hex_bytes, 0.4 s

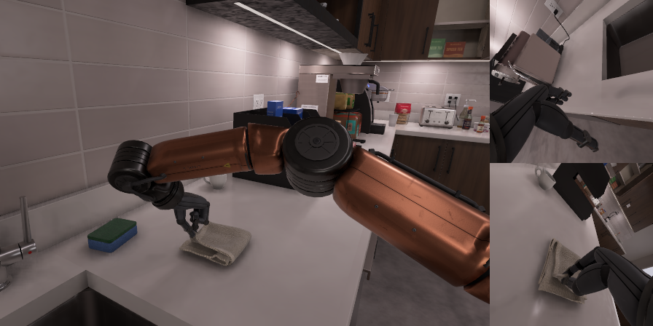R -101 321 560, 9 99 8, 71 -12 70, 0, tips 11 33 103, 14 40 105, 6 38 53, -8 37 47. L -83 251 -141, 0 100 0, 96 0 28, 81, tips 13 10 103, 18 -89 104, 3 -89 105, -11 -90 102. Camera 372, 1 28 96, 100 -3 0

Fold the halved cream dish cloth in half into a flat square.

81F7338B073F81C716FF8800800800800800800800800800800800800801800800800800800000800800800800800800800800800800800800
